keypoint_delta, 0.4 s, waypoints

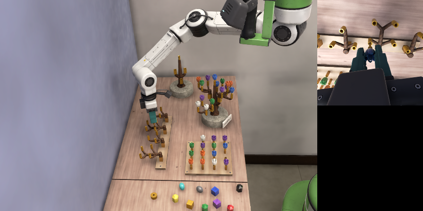R -124 1017 1255, 3 100 0, -15 0 99, 20. Base. Camera 1149, -6 60 80, 100 10 0

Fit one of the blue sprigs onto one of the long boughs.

R500516499497499520503499482 B500500500
